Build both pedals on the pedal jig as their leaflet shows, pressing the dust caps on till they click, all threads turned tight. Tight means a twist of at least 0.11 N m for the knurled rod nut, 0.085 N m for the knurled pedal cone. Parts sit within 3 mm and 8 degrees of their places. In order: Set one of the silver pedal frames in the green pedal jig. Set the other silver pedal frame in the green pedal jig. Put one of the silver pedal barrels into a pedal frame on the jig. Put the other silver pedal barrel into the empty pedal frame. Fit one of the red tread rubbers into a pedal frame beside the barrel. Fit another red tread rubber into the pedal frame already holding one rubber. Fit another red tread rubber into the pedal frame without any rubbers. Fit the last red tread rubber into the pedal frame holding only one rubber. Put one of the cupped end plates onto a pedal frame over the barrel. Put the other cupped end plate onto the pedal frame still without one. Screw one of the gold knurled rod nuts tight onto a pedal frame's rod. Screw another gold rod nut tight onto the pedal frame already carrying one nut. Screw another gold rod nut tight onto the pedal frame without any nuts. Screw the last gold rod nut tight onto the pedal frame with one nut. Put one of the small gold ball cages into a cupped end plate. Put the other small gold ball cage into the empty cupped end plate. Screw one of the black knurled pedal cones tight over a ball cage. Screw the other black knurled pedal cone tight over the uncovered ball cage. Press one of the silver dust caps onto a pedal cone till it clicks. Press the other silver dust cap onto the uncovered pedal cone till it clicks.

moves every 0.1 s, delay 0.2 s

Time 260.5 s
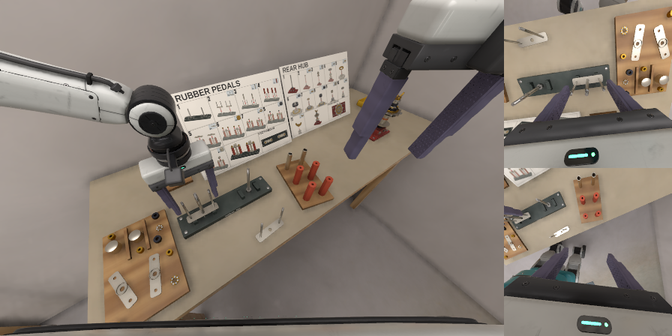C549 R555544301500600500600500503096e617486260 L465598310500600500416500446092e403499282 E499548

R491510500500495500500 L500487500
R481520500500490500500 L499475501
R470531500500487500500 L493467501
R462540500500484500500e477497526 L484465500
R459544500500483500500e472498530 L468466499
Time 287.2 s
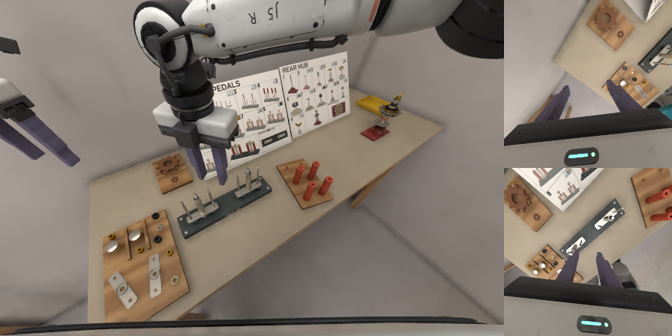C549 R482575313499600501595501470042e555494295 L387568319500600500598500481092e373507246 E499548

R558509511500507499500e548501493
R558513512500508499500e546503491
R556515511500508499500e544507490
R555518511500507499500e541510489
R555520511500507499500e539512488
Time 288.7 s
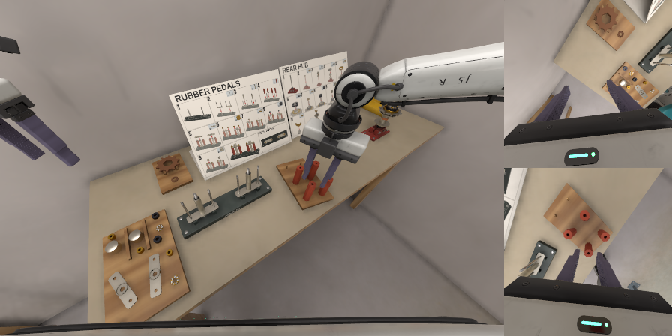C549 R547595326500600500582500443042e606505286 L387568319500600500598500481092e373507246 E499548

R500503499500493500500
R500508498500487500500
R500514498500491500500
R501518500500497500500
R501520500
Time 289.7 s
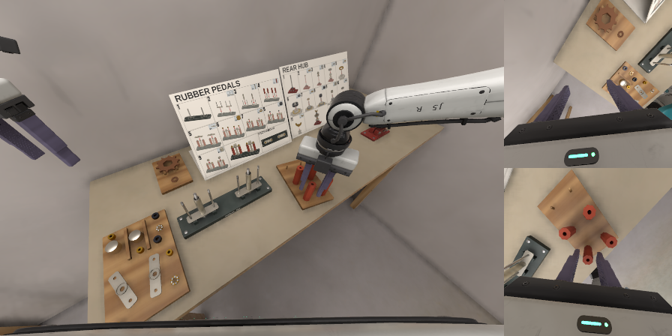C549 R547608325500600500589500454042e606510289 L387568319500600500598500481092e373507246 E499548

hold
R500500500500500500460
R500500500500500500460
R500500500500500500460
hold
R500500500500500500466
hold
R500498500
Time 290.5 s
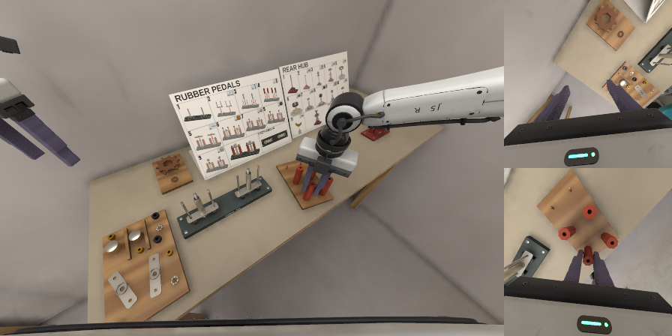C549 R547608326500600500589500454023e605510289 L387568319500600500598500481092e373507246 E499548

R500491500
R499483500
R496478501
R490475502
R478472506
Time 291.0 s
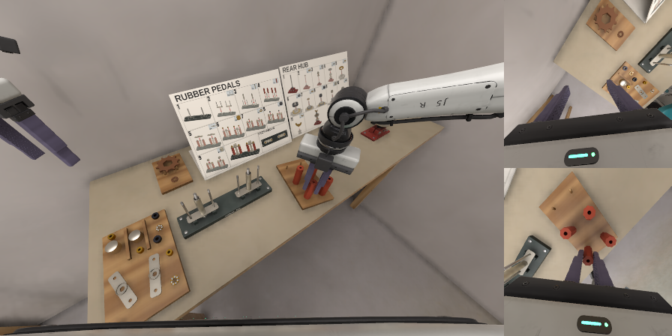C549 R547604326500600500589500454023e606508288 L387568319500600500598500481092e373507246 E499548

R465469510
R458469512e464485513
R455470513e461486512
R454471513e460489511
R455474512500499500500
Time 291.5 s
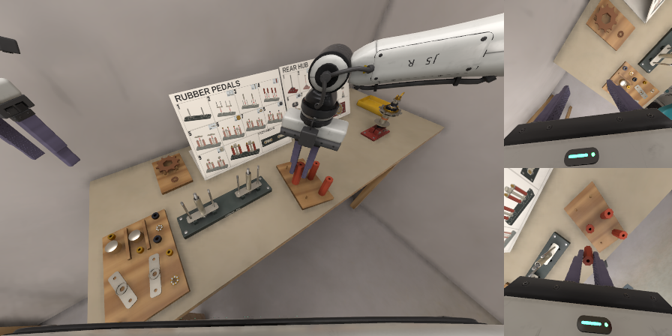C549 R533588329500600500589500454023e595501292 L387568319499600500598500481092e373507246 E499548

R460479511
R467485509
R478494506
R488502504
R495505502
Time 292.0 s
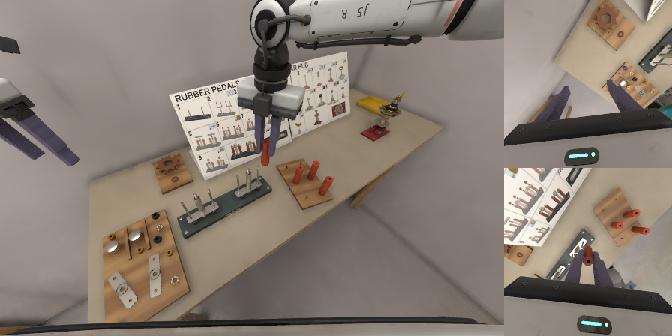C549 R510575335501600499589499455023e573498297 L387568319499600500598500481092e373507246 E499548

R499504501
hold
R501501500
hold
hold
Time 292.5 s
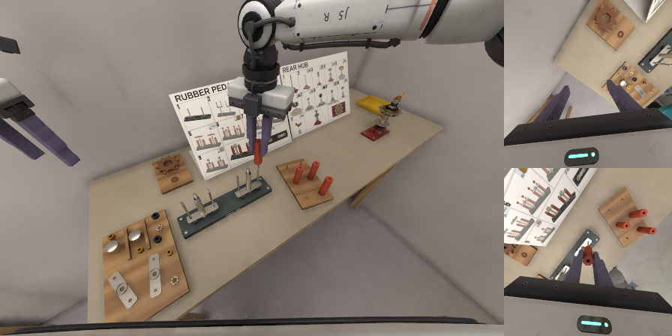C549 R506576336500600500589500455023e570499298 L387568319500600500598500481092e373507246 E499548

R500500500
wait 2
R500502500
R501504499
R501506499
R500507500
R500505501
R500504500
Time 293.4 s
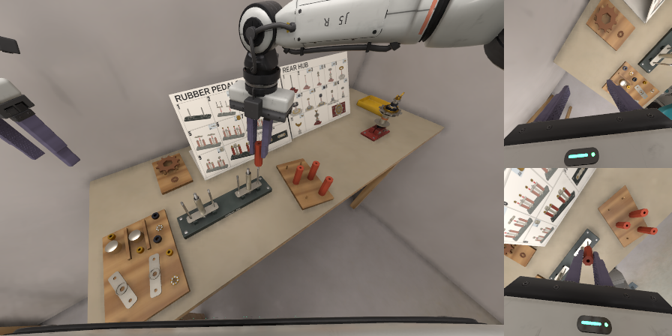C549 R507579336500600500589500455023e570501298 L387568319500600500598500481092e373507246 E499548

R500504500
R500505500
R500504500
hold
hold
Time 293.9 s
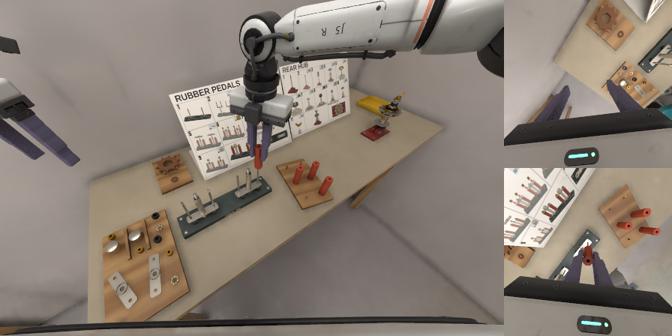C549 R507581336500600500589500455023e570501299 L387568319500600500598500481092e373507246 E499548

hold
R500507500
R500516500
R500523500e497507504
R500527500
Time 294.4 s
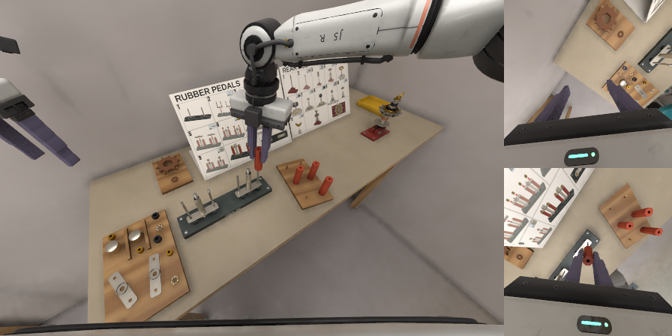C549 R507584336500600500589500455023e570502299 L387568319500600500598500481092e373507246 E499548

R500529500
R500529500
R500523500
R500515500500500500500
R500509500
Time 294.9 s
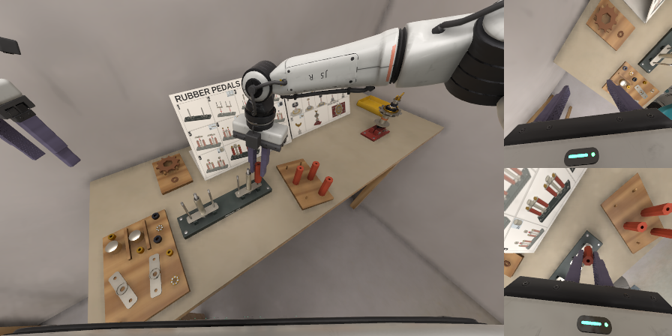C549 R507600336500600499589500455023e569510302 L387568319500600500598500481092e373507245 E499548

R499505500
R500502500
hold
hold
R500500500500500500519
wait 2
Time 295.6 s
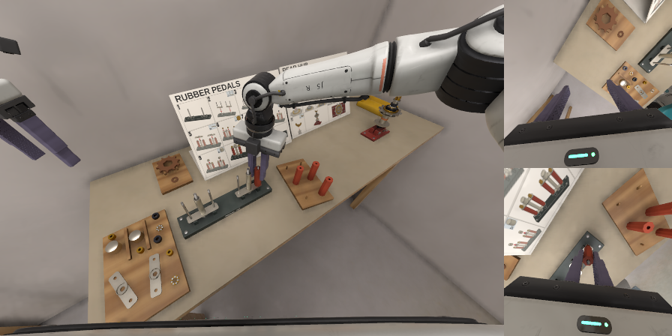C549 R507603336500600499589500455023e569511302 L387568319500600500598500481092e373507246 E499548

hold
hold
hold
R500494500
R500484500
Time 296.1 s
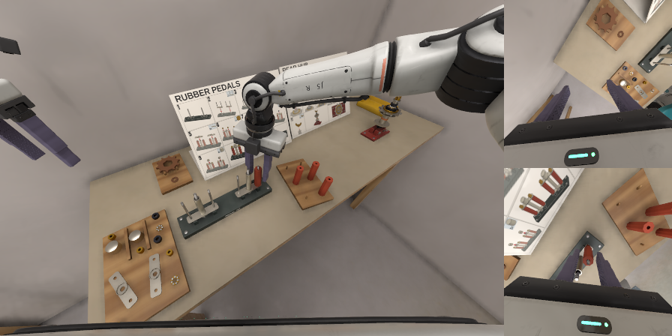C549 R507603336500600499589500455042e569511302 L387568319500600500598500481092e373507246 E499548

R500474500
R501468500
R507465502500503500500e505481492
R517465504500507500500
R530471506500509500500
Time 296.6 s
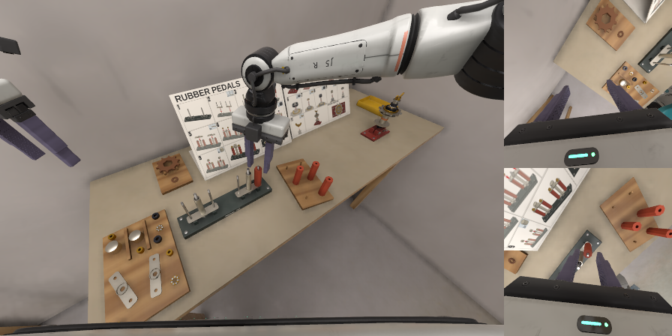C549 R507591336500600500589500455042e570507301 L387568319500600500598500481092e373507246 E499548

R542483508500510500500
R550494510499510500500
R554504511499510500500e534502490
R553511511500510499500
R551516511501510499500
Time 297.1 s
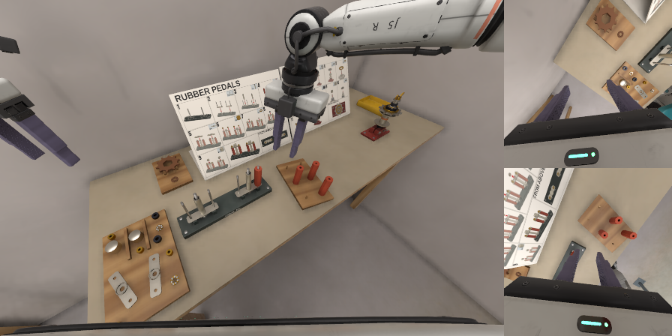C549 R531581342500600499578500438042e588500294 L387567319500600500598500481092e373507245 E499548

R546520510500510500500
R538522508500509500500
R527521505500507499500
R513518503
R504514501500501500500
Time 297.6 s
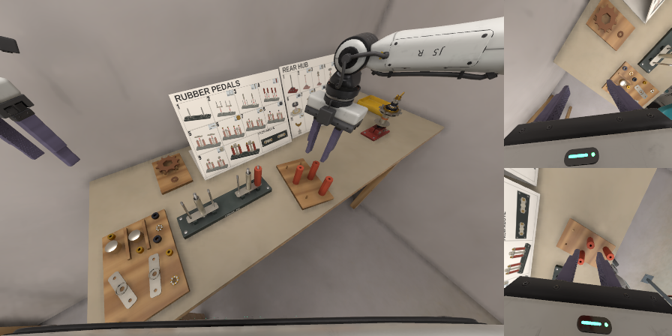C549 R554591347500600500566500425042e601507291 L387567319500600500598500481092e373507245 E499548

R501508500
hold
hold
hold
hold
R499504501e497498501
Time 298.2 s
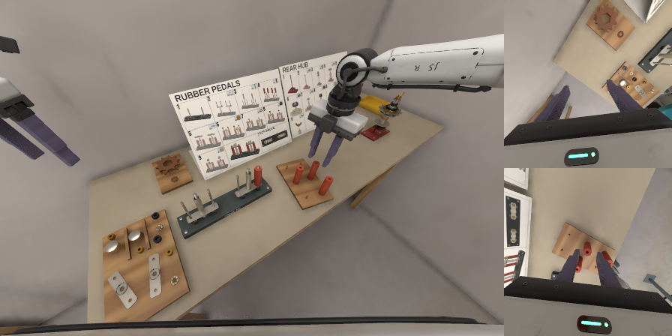C549 R555595347500600500565500424042e602509291 L387567319500600500598500481092e373507246 E499548

R499509501
R500514501
R501518501
R501520500
R500519500
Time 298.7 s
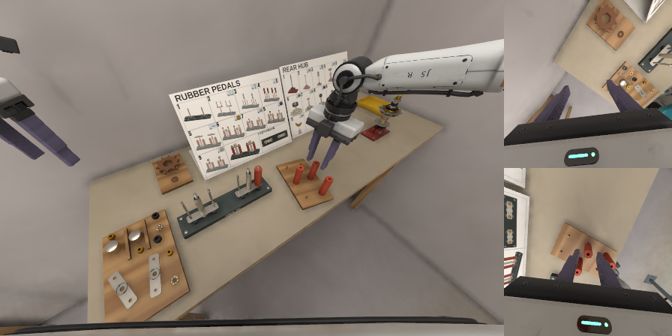C549 R555600347500600500566500424042e601509292 L387567319500600500598500481092e373507246 E499548

R499515500
R500509501
hold
hold
hold
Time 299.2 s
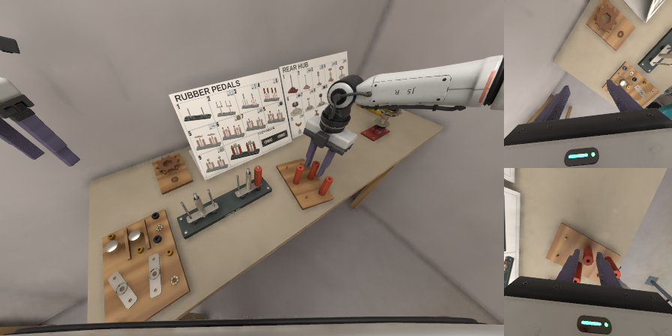C549 R555608347500600500566500424042e600514294 L387567319500600500598500481092e373507246 E499548

hold
R500500500500500500460
R500500500500500500460
R500500500500500500460
R500500500500500500461
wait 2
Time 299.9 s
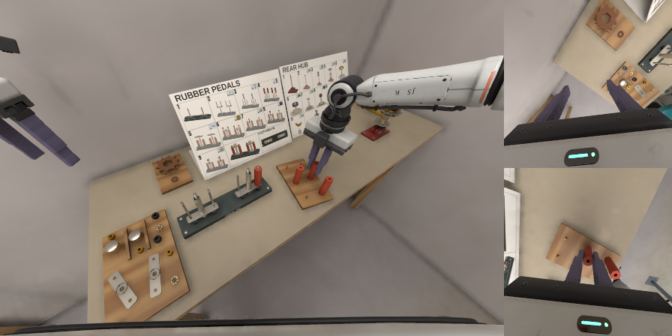C549 R555608347500600500566500424022e600514294 L387567319500600500598500481092e373507246 E499548

R500499500
R500491500
R499482499
R498474499500499500500
R497468499500497500500
R488460496500494500500e495479495
R477455493500491500500
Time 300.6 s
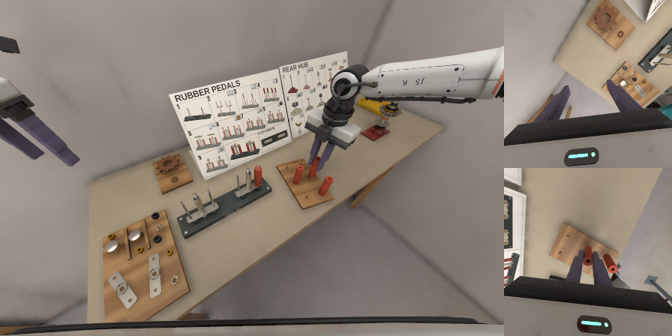C549 R555601347500600500566500425022e601511292 L387567319500600500598500481092e373507246 E499548

R466458489500489499500
R457466486500489499500
R452474485500490500500
R448481484499490501500e470489507
R446487484499490500500e466490507
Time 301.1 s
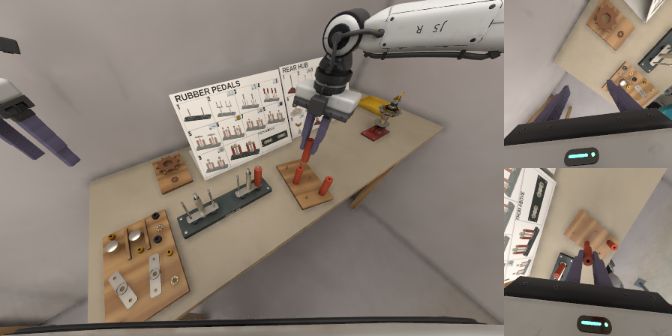C549 R540579342501600501578500437022e594500291 L387568319500600500598500481092e373507246 E499548

R445492483500490500500e464493507
R445497483500490501500e463497507
R447500484500490501500e462499506
R452503485500490501500
R460505487500491501500
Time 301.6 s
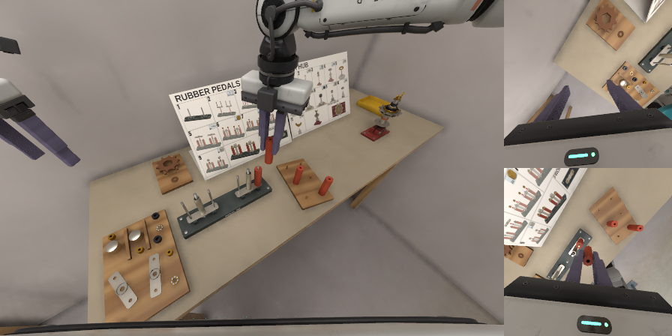C549 R510572333501600500589499453022e575495295 L387568319499600500598500481092e373507246 E499548

R474508492500494500500
R487509496500497500500
R495507499
R499504500
R500502500
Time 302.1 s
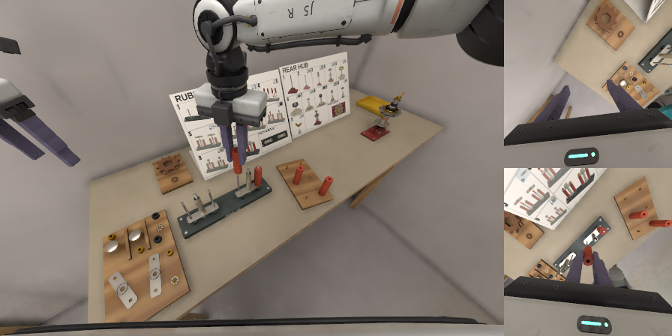C549 R492576327500600500594499466022e560498297 L387568319500600500598500481092e373507246 E499548

hold
hold
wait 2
R500502500
R500504500499500500500
R500506500
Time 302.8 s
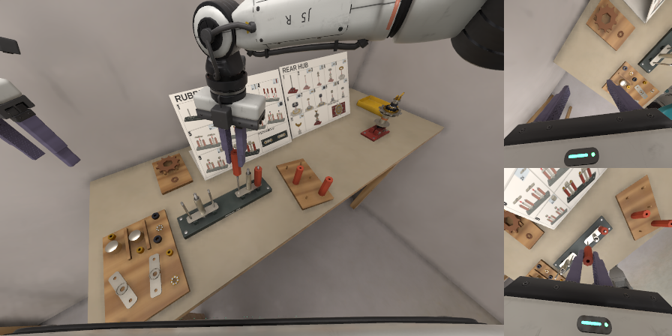C549 R492577327500600500594500466022e560498297 L387568319500600500598500481092e373507246 E499548

R500507500
R500506500
R500504500
R500505500
R500506500
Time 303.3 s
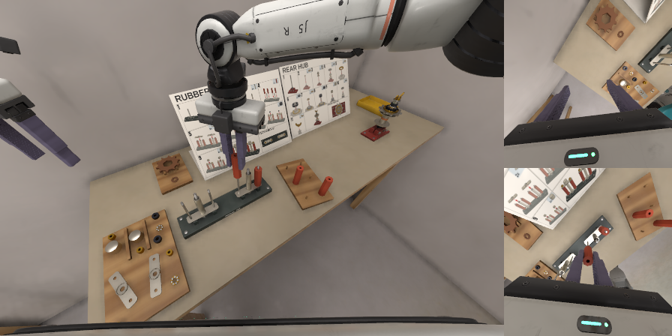C549 R492580327500600499594499466022e560500298 L387568319500600500598500481092e373507246 E499548

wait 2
R500500500
hold
R500501500
R500508500
R500516500
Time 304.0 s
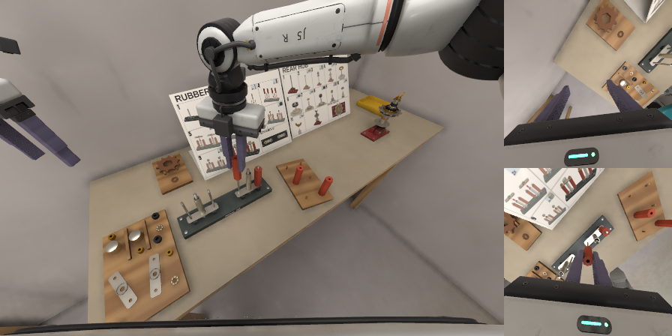C549 R492582327500600499594499466022e560501299 L387568319500600500598500481092e373507246 E499548

R500523500
R500527500e498509503
R500529500
R500528500
R500522500
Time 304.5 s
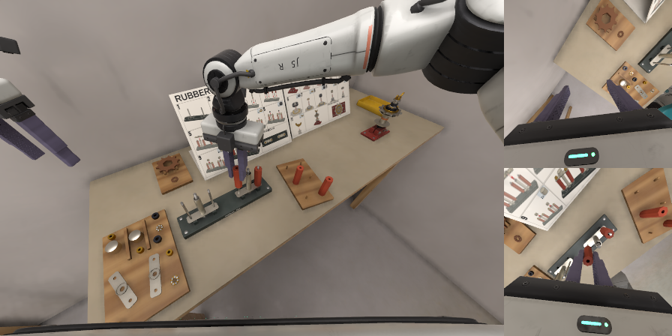C549 R492595327500600499594499466022e558506301 L387568319500600500598500481092e373507246 E499548

R500515500
R500509500
R500505500
R500502500
hold
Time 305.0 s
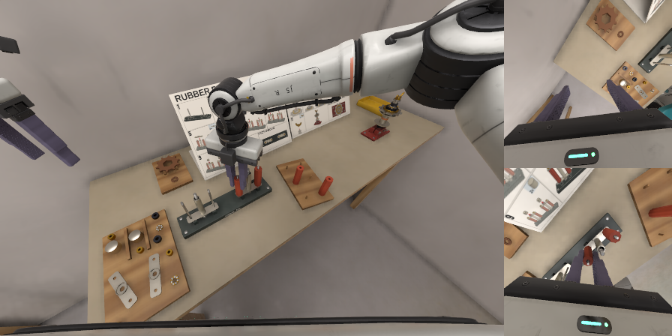C549 R492602327500600499594499466022e558510302 L387568319500600500598500481092e373507246 E499548

hold
R500501500500500500521
hold
hold
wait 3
R500494500
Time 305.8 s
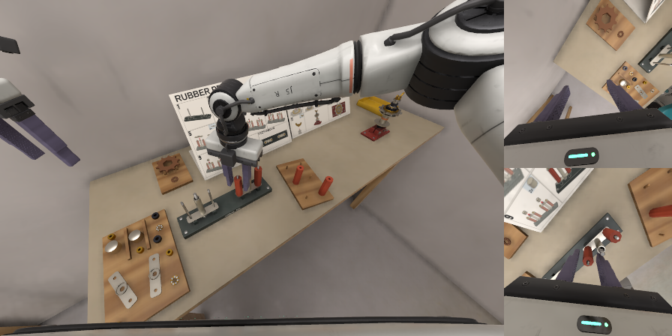C549 R492603326500600499594499466043e558510302 L387568319500600500598500481092e373507246 E499548

R500483500
R501472500
R502466500500501500500
R509464499500504500500e510479492
R521466497500508500500
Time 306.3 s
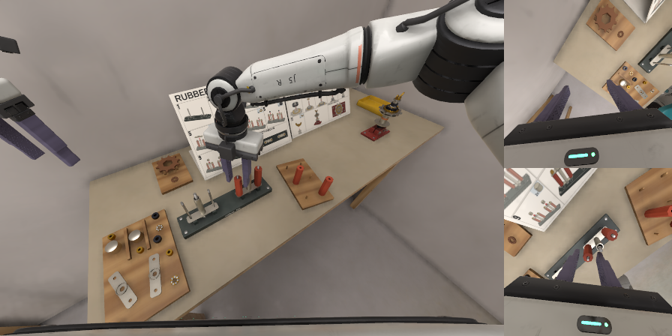C549 R492596327500600499594500466043e559507301 L387568319500600500598500481092e373507246 E499548

R535473498500512500500
R548484501500513500500
R555495506499513500500
R555504512499513500500e541499490
R553512518500513499500
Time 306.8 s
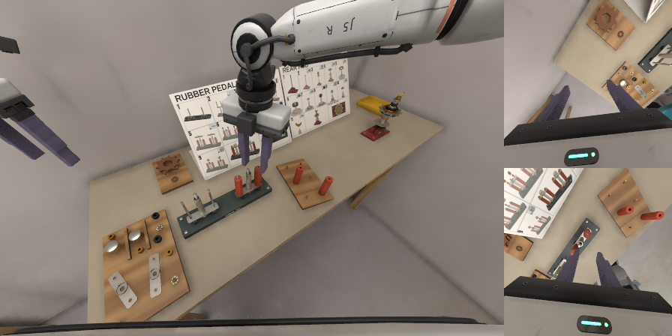C549 R507580326500600500587500451043e574497296 L387568319500600500598500481092e373507246 E499548

R550517523500513499500
R543520524500513499500
R534521524500513499500
R522520518501510500500
R511518510501505500500
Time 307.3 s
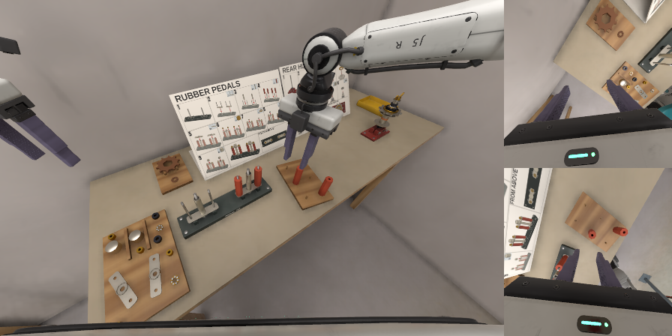C549 R535587337500600500572500430043e593501292 L387568319500600500598500481092e373507245 E499548

R504514503
R501507501
R500503500e497497500
Re497497500
hold
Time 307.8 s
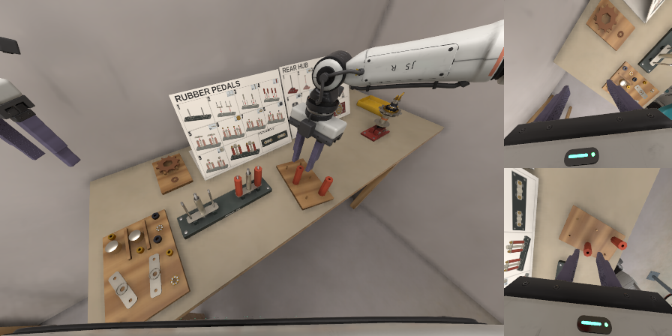C549 R541595342500600500565500424043e595506294 L387568319500600500598500481092e373507245 E499548

hold
hold
R499503500
R499508500
R500514500
R500519500
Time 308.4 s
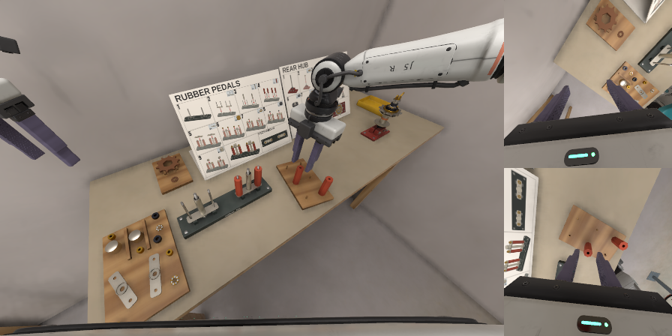C549 R541596342500600500565500424043e594505294 L387568319500600500598500481092e373507246 E499548

R500520500
R500519500
R499514500
R499509500
hold
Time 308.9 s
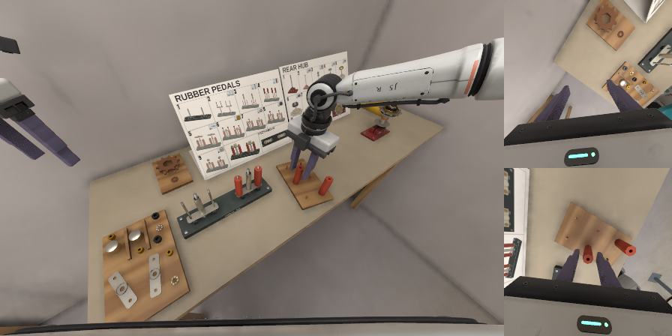C549 R541606342500600500565500424043e593510296 L387568319500600500598500481092e373507246 E499548

hold
R500500500
hold
R501500500500500500460
R500500500500500500460
R500500500500500500460
hold
R500500500500500500474
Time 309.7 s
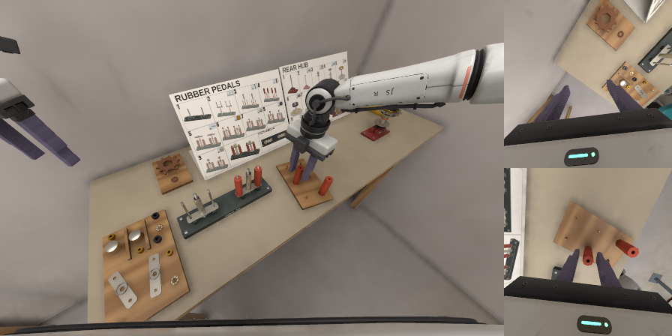C549 R541608342500600500565500424037e593511296 L387568319500600500598500481092e373507246 E499548

hold
R500499500
R500491500
R499482499
R495479496500499500500
R489479491500498500500
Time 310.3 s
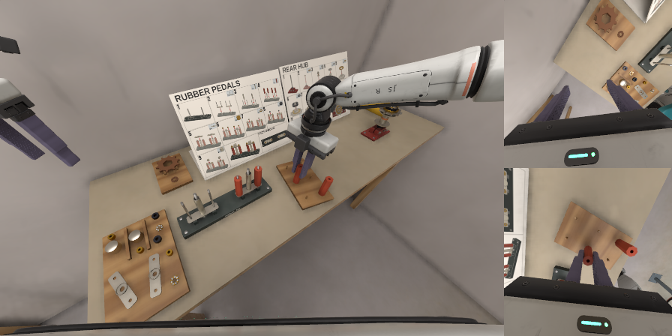C549 R541605342500600500565500424022e593510296 L387568319500600500598500481092e373507245 E499548

R478478483500496499500e491483497
R466476475499493500500e484481499
R458476472499492500500e479482500
R454478472500492500500e474485502
R452480474500492500500e470487503
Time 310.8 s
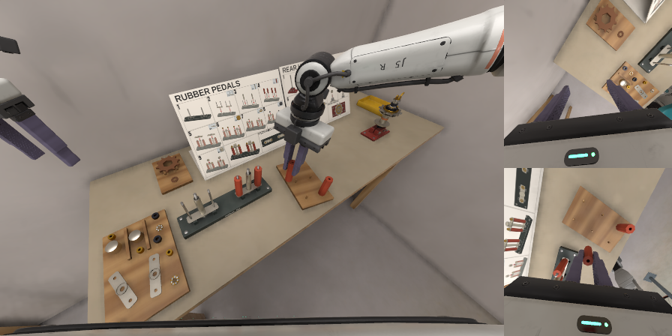C549 R529593333500600500571500430022e590502294 L387568319500600500598500481092e373507246 E499548

R451481477499492500500e466489503
R449481480499492501500e463492503
R447482482500492501500e460494502
R446483486500492500500e456497500
R447485489500492500500e455500499
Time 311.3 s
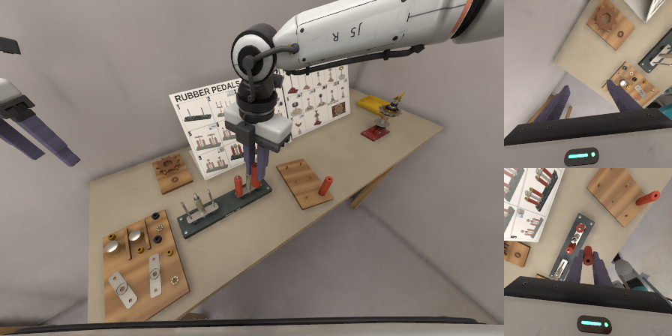C549 R501581320500600500581500442022e572495295 L387568319499600500598500481092e373507246 E499548

R452488492500493501500e459503498
R459491495500493501500e465505497
R472498497500495501500
R485504499
R494505500
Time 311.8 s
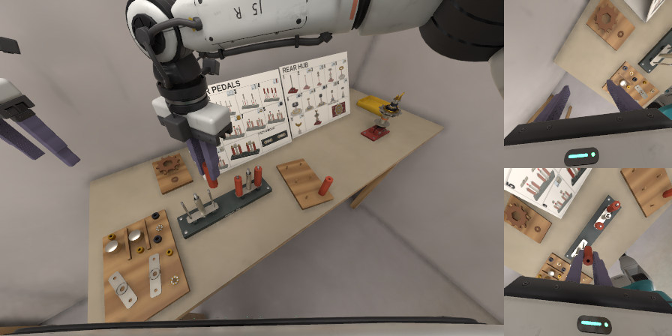C549 R476575314501600499589499454022e548496294 L387568319499600500598500481092e373507246 E499548

R499503500
R500502500
hold
hold
hold
